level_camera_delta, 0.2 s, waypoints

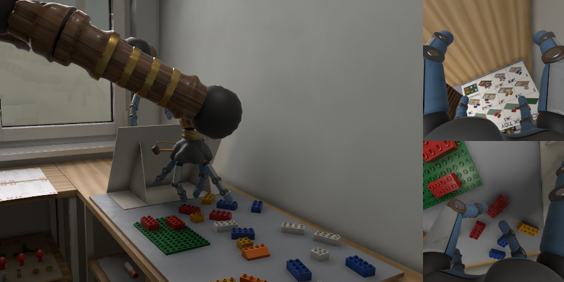R -58 392 1230, -1 100 -1, 57 1 82, 40, tips 0 -29 179, 144 0 159, 0 30 178, -143 0 160. L -252 217 1736, 21 97 -14, 59 -1 81, 195, tips 0 110 179, 110 0 179, 0 -110 179, -110 0 179. Base. Camera 469, 0 18 98, 100 -2 0

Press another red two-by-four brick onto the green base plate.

R508517507500497499500t500500499i502500498m500500500r497500497 L500500500500500500500 B500500500
